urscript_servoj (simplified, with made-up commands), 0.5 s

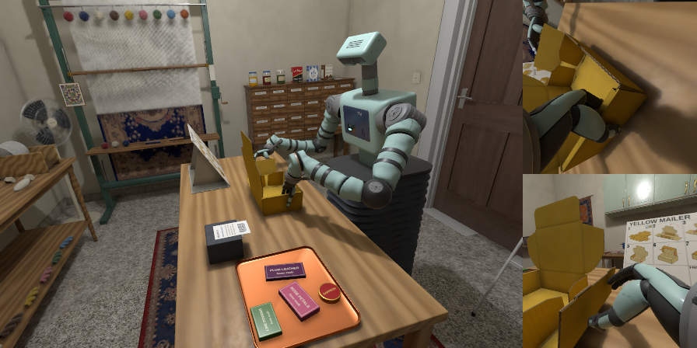R joints 6 31 9 108 99 -58 19, 482 -246 85, 16 81 -56, 96 0 27, 60, tips 13 3 105, 17 77 105, 4 75 105. L joints 48 39 -44 108 81 -94 -4, 473 103 33, 25 30 -92, -7 95 29, 6, tips 13 -32 103, 18 -50 104, 4 -51 106. Torso joints 212. Base. Camera 788 1000 576, -22 -90 -39, -96 26 -6
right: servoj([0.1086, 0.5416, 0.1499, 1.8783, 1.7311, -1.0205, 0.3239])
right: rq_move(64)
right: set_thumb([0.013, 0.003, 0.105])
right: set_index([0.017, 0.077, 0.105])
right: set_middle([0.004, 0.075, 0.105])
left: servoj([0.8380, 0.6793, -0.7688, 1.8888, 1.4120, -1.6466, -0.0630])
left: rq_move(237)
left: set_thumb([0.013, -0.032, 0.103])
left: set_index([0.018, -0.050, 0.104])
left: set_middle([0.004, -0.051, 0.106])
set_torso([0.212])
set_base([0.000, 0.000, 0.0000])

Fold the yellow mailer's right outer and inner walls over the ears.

right: servoj([0.2080, 0.5553, 0.1537, 1.7191, 2.1069, -1.2510, -0.0940])
right: rq_move(43)
right: set_thumb([0.013, 0.001, 0.105])
right: set_index([0.018, 0.081, 0.105])
right: set_middle([0.004, 0.080, 0.105])
left: servoj([0.8415, 0.6768, -0.7747, 1.8872, 1.4070, -1.6536, -0.0550])
left: rq_move(255)
left: set_thumb([0.014, -0.047, 0.097])
left: set_index([0.017, -0.036, 0.098])
left: set_middle([0.004, -0.048, 0.105])
